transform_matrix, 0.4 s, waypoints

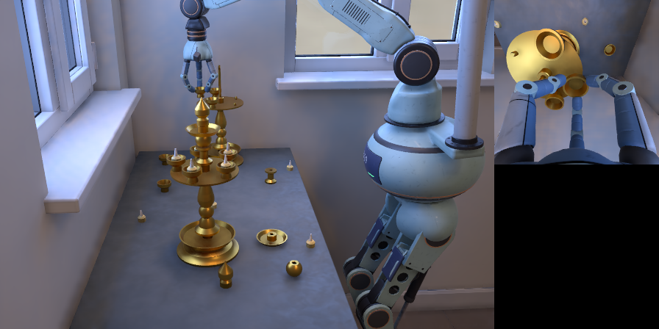R 594 -215 259, -1 -2 -100, 87 -49 0, 36, tips 0 -27 147, 21 13 146, -22 14 146. Base. Camera 525 1345 648, -5 -92 -39, -100 5 -1
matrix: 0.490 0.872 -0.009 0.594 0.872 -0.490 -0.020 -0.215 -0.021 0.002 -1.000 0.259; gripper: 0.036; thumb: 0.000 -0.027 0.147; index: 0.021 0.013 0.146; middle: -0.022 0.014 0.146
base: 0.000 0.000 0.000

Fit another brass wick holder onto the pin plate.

matrix: 0.488 0.873 -0.006 0.594 0.872 -0.488 -0.023 -0.217 -0.023 0.006 -1.000 0.253; gripper: 0.021; thumb: 0.000 -0.016 0.142; index: 0.009 0.004 0.140; middle: -0.010 0.004 0.141
